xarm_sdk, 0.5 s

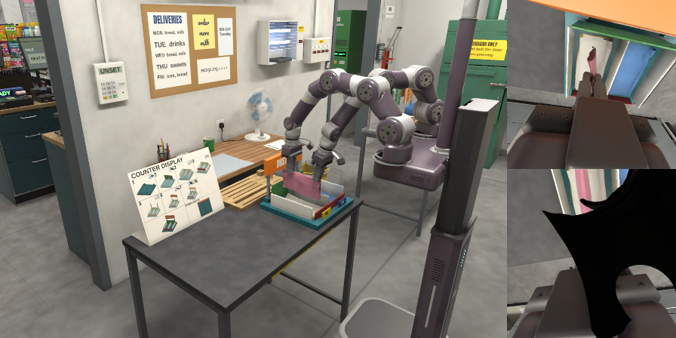R 376 158 199, 24 0 -97, 0 -100 0, 8. L 514 157 197, 1 0 -100, 0 -100 0, 8. Base. Camera -371 1444 832, 61 -70 -37, -76 -65 -1
right.set_servo_cartesian([375.6, 158.5, 199.1, 179.9, -13.7, 0.0])
right.set_gripper_position(71)
left.set_servo_cartesian([514.2, 157.4, 197.5, -179.9, -0.4, 0.1])
left.set_gripper_position(70)
base.move(0.0, 0.0, 0.0)

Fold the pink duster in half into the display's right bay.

right.set_servo_cartesian([375.6, 159.9, 198.9, 179.8, -13.7, 0.0])
right.set_gripper_position(39)
left.set_servo_cartesian([514.4, 158.6, 196.6, -180.0, -0.4, 0.2])
left.set_gripper_position(41)
